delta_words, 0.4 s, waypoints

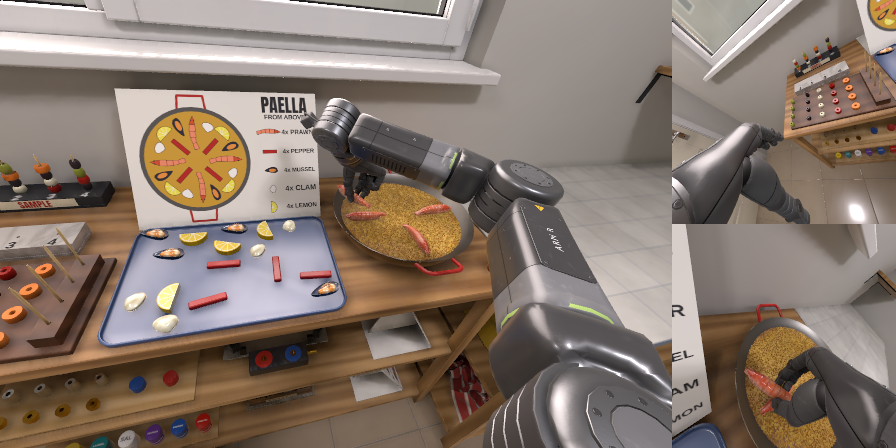R 87 390 570, 0 100 -1, 73 1 68, 12, tips 15 32 124, 24 59 126, 7 59 125, -11 43 56, -22 42 51. L -545 239 -46, 0 100 0, 62 0 -78, 96, tips 15 12 123, 21 -106 124, 4 -106 125, -13 -107 122, -28 -104 102. Base. Head -39 34. Camera 480, 6 65 76, 100 -10 0

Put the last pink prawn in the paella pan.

R right 90 down 9 away 85 tipaway 1 cw 26 close 12t501513496i499492497m500494497r500500500l500500500 L right 0 tipaway 0 B500500500 E501500
